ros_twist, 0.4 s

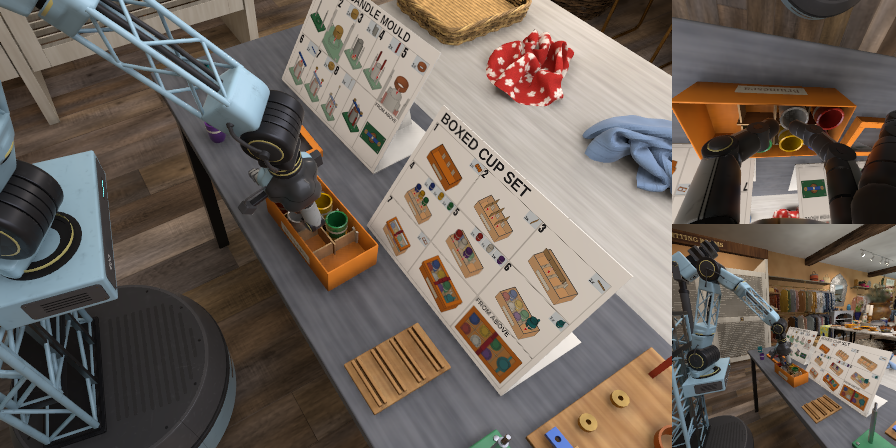R 556 -106 88, 16 17 -97, -29 95 12, 12, tips 0 -19 175, 30 126 155, 0 17 178, -30 126 155. Base. Camera 415 -714 863, 20 57 -80, 94 -33 0

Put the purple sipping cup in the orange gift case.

twist: {linear: {x: -0.043, y: 0.141, z: 0.154}, angular: {x: 0.07, y: -0.35, z: -0.74}}
gripper: {position: 0.012}
thumb: {thumb_x: 0.000, thumb_y: 0.000, thumb_z: 0.000}
index: {index_x: 0.000, index_y: 0.000, index_z: 0.000}
middle: {middle_x: 0.000, middle_y: 0.000, middle_z: 0.000}
ring: {ring_x: 0.000, ring_y: 0.000, ring_z: 0.000}
cmd_vel: {linear: {x: 0.000, y: 0.000}, angular: {z: 0.000}}
